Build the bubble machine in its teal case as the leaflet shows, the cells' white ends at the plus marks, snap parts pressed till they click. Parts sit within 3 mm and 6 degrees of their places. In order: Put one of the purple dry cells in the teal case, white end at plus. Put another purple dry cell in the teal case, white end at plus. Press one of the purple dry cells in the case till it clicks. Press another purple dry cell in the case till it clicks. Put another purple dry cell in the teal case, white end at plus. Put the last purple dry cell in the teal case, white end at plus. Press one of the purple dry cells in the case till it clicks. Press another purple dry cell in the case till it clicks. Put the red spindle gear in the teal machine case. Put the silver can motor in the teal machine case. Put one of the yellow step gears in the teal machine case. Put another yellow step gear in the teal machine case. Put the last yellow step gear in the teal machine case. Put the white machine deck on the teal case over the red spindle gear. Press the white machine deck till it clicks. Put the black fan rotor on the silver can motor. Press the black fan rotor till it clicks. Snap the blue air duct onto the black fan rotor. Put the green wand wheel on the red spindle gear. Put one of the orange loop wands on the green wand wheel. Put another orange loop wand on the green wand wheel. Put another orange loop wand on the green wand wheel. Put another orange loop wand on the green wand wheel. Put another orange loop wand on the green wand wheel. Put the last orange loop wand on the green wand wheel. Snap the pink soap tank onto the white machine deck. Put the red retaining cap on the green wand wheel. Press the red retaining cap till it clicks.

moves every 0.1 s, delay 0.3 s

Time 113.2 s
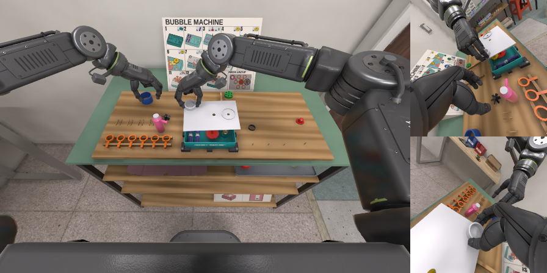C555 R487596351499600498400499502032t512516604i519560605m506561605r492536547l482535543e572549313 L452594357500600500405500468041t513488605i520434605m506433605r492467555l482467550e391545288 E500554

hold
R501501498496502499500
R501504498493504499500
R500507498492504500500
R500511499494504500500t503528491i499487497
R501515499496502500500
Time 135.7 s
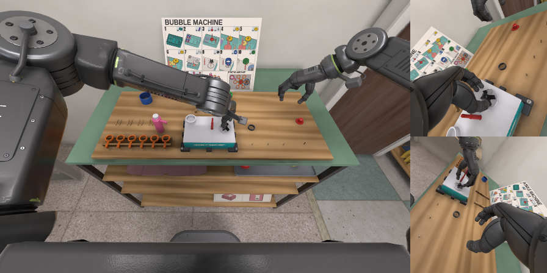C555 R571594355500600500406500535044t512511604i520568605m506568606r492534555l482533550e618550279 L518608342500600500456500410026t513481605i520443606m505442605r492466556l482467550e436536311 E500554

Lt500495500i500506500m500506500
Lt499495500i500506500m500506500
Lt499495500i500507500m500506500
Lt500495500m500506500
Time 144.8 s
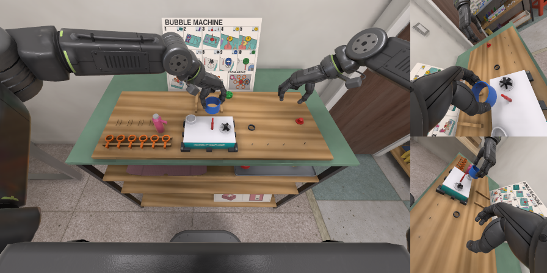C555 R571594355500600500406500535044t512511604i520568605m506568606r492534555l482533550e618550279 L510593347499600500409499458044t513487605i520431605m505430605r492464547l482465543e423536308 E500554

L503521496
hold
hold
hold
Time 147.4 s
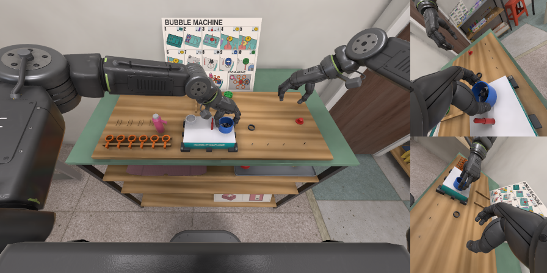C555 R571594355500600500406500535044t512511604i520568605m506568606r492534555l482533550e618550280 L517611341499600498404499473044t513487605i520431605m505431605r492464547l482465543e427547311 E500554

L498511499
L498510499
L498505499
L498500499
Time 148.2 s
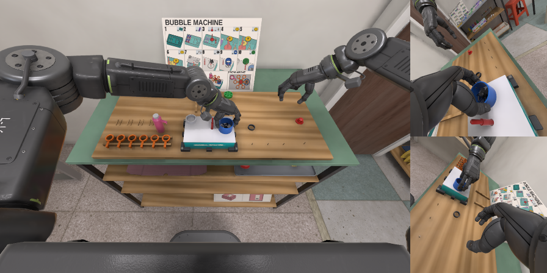C555 R571594356500600500406500535044t512511604i520568605m506568606r492534555l482533550e618550280 L517611342500600499404499473044t512488604i520432605m505431605r492464547l482465543e428547311 E500554

R484507514500507500500t500492500i500508500m499508499 L498499499t501489498i500506499m500506499
R472515526500512500500t500492500m500508500 Lt500501500i500499500m500499500
R463520536500516500500 Lt500501500
R456524542501519500500 Lt500501500i500499500m500499500
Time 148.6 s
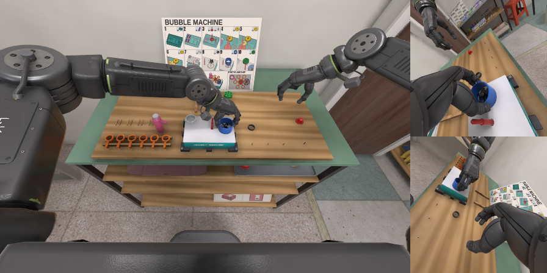C555 R569595357500600500407500538050t512508604i520571605m505571605r492534555l482533550e616550281 L517611342500600499404499473045t513488604i520431605m505431605r492464547l482465543e427547311 E500554

R453525546501520500500e462502541 L498497499t500502500i500498500m500498500
R452527547501520500500 L499489499t500506500i500495500m500495500r500501501l500500501
R451526547501521500500 L497479498500498499500t500507500i499493500m500492500r500501504l501502502
R451526547502521500500 L488471498500497499500t500504500i500495500m500495500r500501503l500502504
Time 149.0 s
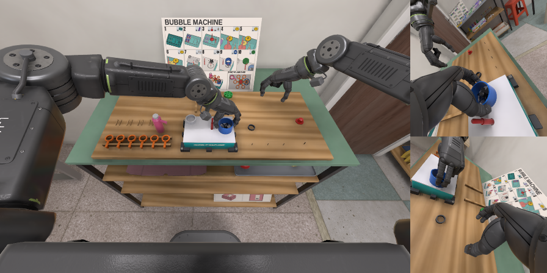C555 R556602370500600499416500555060t512503604i520576605m506576605r492534555l482533550e608551292 L517611341499600498404499473050t513491604i520429605m505428605r492464547l482465543e427547311 E500554

R452526546502521500500 L475469497500495499500t500501500i500500501m500500501l500501503e476481490
R452525546502521499500 L458471496501494500500t500499500i500503500m500503500r500502503
R454524544502520499500 L445474495501493500500i500504500m500504500l500500501
R461519536502516499500 L436477495500493500500l500500501
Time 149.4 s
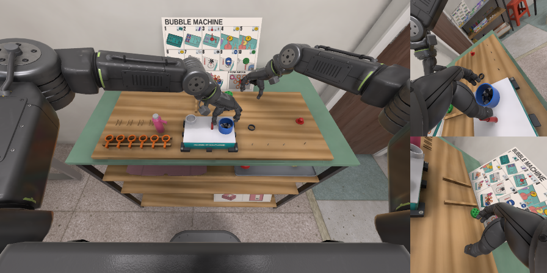C555 R541611385499600499431501573060t512503604i520576605m506576605r492534555l482533550e591553305 L514603341500600499404500470061t513496604i520423605m505422605r492465551l482467546e424542309 E500554

R471514526502512500500 L433479494500493500500r500500502l500500501e445494467
R483508515 L432481494500493500500l501500501e449495464
L433483494500492501500r500499502l501500503e451499461
R499501501501502500500 L433487494499492501500e453506459
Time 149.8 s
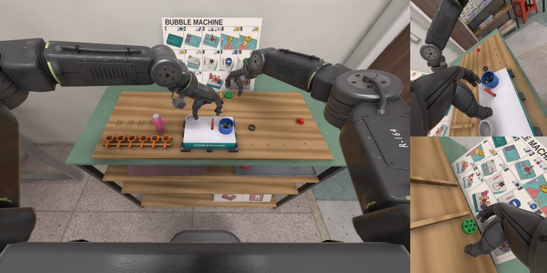C555 R528618398500600499446501584060t512503604i520576605m506576605r492534555l482533550e571558313 L495595340501600500407501463057t513496604i520426605m505426605r492467554l482467547e407538300 E500554

L432493495499492501500e457510458
L432500495499493501500e461512457
L435507495500493501500e466514458
R500499498 L448510495500494501500
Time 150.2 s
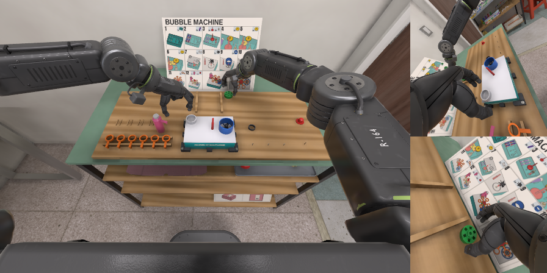C555 R526619400499600500449500586060t512503604i520576605m506576605r492534555l482533550e567559314 L473591338501600500411501455057t513495604i520426605m505426605r492466556l482467550e391539286 E500554

L463510496
L479506497
hold
L497501499500499500500
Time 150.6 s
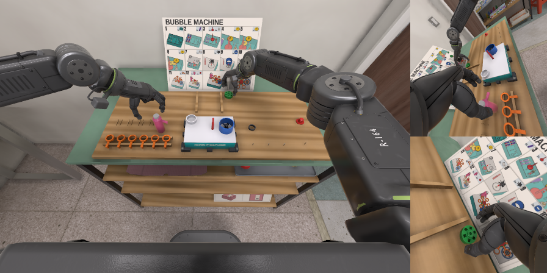C555 R526619400500600500449500586060t512503604i520576605m506576605r492534555l482533550e567559314 L455593337501600500414501448057t513495604i520426605m505426605r492466556l482467550e382543274 E500554

hold
hold
L501499499
hold
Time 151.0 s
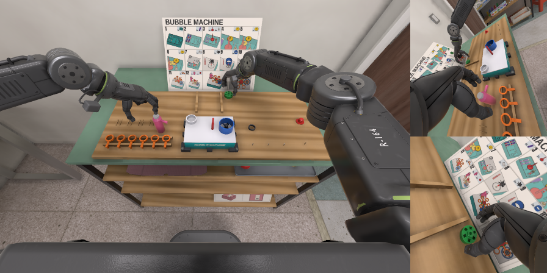C555 R526619400500600500449500586060t512503604i520576605m506576605r492534555l482533550e567559313 L452594336500600500415500448057t513495604i520426605m505426605r492466556l482467550e380544272 E500554

hold
R502499499 L502499500
hold
R502499498 L502499499
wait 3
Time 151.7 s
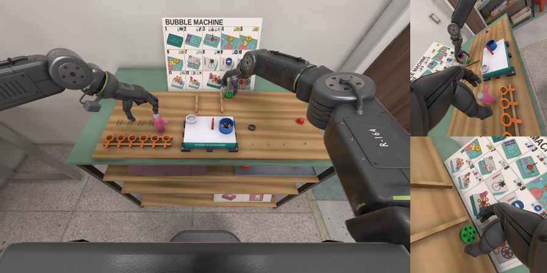C555 R526619401500600500449500586060t512503604i520576605m506576605r492534555l482533550e567560314 L452594337501600500415500448057t513495604i520426605m505426605r492466556l482467550e381544272 E500554

R500507498t500505500i500496500m500497500
R500515498t500507500i500494500m500495500
R500519498
R501517498t500506500i500494500m500495500
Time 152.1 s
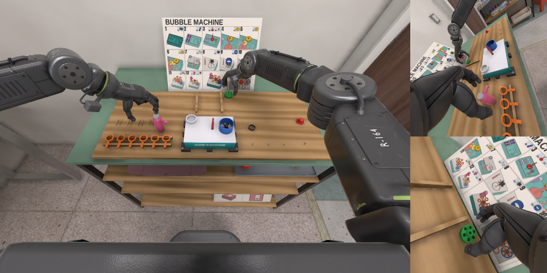C555 R527620400500600500449500586059t512504604i520575605m506576605r492534555l482533550e567560314 L453594337501600500415501447057t513495604i520426605m505426605r492466556l482467550e381544272 E500554

R501511498t500505500i500495500m500495500
Ri500495500m500495500
Rt500504500i500495500m500495500
Ri500495500m500495500
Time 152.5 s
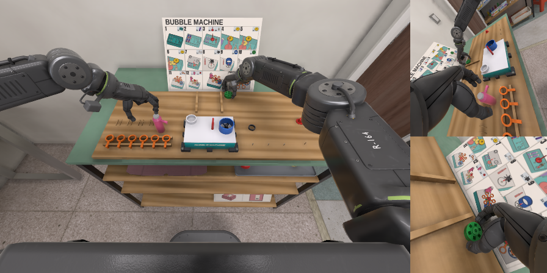C555 R527626400500600500449500586044t512512604i520567605m506569605r492534555l482533550e566564313 L453594337501600500415500447057t513495604i520426605m505426605r492466556l482467550e381544272 E500554

Rt500504500i500495500m500495500
Rt500499500i499501500m500495500
Rm500494500
Rt501504500i499497500m500498499
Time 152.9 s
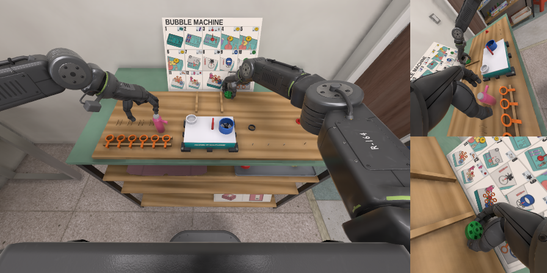C555 R526626400500600500449500586037t512514604i521563605m506563606r492534555l482533550e565564313 L453594337501600500415501447057t513495604i520426605m505426605r492466556l482467550e381544272 E500554

Rt501511499i500494499m500497498r500500499l500500499
R501498497m500498499r500500497l501500498
R501489498500499500500t500511498i500495499m500496499
R500480497500498500500l501501498
R497473489500494500500t501511498i499494499r500500498l500500498e513480500 L501499499
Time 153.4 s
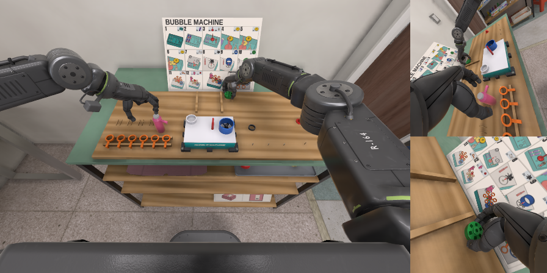C555 R526626400500600500449500586036t513514604i520562605m506562605r492534554l482533549e565564313 L453594337501600500415501447057t513495604i520426605m505426605r492466556l482467550e381544272 E500554

R494470479500491500500r500500498l500500498
R489468464500487500500t501512498i499493499m499494498r500500498l500500498
R485465452500483500500t501513498r500500498
R482463443500481500500t502515498i499492499m500493498r500500498l500501498
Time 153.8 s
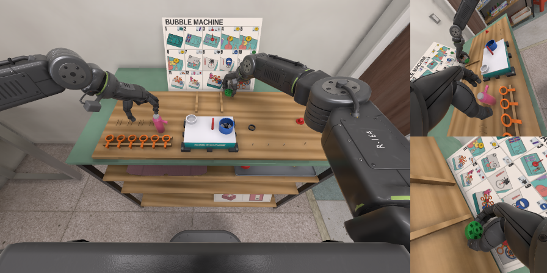C555 R526620399500600500446500584035t512515604i520562605m506562605r492534551l482533546e570558313 L453594337501600500415501447057t513495604i520426605m505426605r492466556l482467550e381544272 E500554

R481463440499480500500r500501498
R480464439499480500500e529476485
R480466438499479500500e524478486
R479470437499479500500e520481487
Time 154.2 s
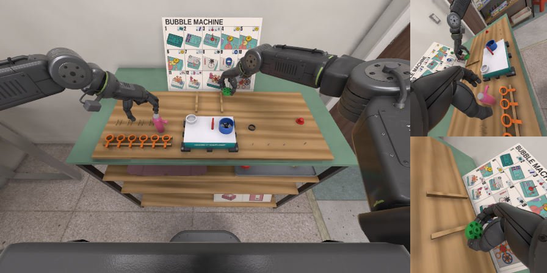C555 R522610387500600501434499575035t512515604i520562605m505562605r492533549l482534545e580550310 L453594337501600500415501447057t513495604i520426605m505426605r492466556l482467550e381544272 E500554

R478477435499479500500t501515497r499501499l500501499e517486488
R478487435499480500500e514492490
R479496437499481501500e510496493
R482504448498484501500
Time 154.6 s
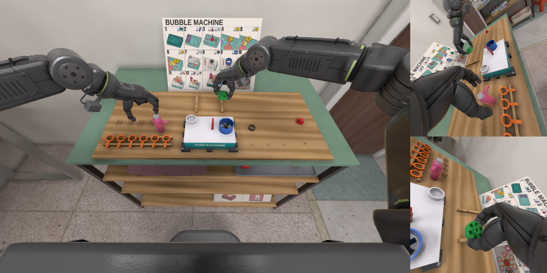C555 R514599365500600501417499556035t513515605i520562605m506562605r492534548l482534544e591541304 L453594337501600500415501447057t513495604i520426605m505426605r492466556l482467550e381544272 E500554

R487506461498488500500
R493506477499493500500
R497503488
hold
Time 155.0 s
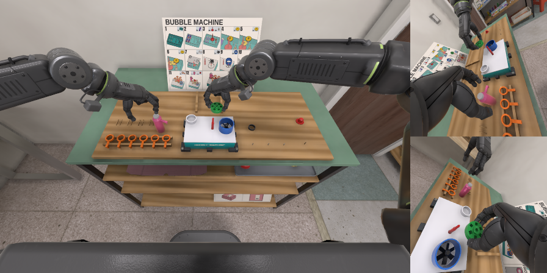C555 R508597346500600501408499538035t513515605i520562605m506562605r491535547l482535543e594540302 L453594337501600500415501447057t513495604i520426605m505426605r492466556l482467550e381544273 E500554

hold
hold
hold
hold
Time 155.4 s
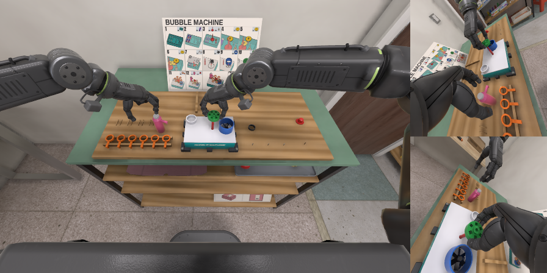C555 R506599342500600501406500534035t513515605i520562605m506562605r491535547l482535543e594540302 L453594337501600500415500447057t513495604i520426605m505426605r492466556l482467550e381544273 E500554

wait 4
R499501500
R499502501
R499503501
R500504500t500515497m500494499r500501500
R500505499
R501506499
